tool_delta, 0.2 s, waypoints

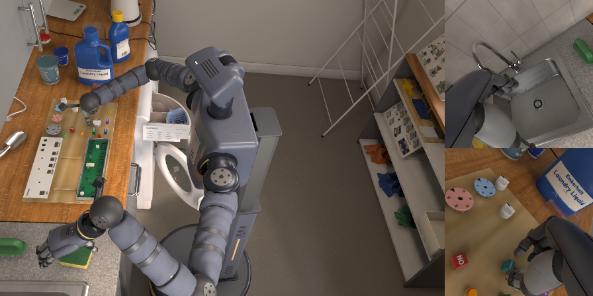R -405 1385 1286, 0 100 0, -31 0 95, 11, tips 15 28 124, 16 65 125, 6 43 74, -10 40 65, -21 39 59. L -253 1029 496, 0 100 0, 99 0 17, 96, tips 15 12 123, 21 -106 124, 4 -106 125, -13 -107 122, -28 -104 102. Base. Camera 1431, 10 76 65, 99 -13 0

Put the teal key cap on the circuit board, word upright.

R499500511500500500501t500499500i499501500m500500501r500500500l500500500 L500500500 B500500500
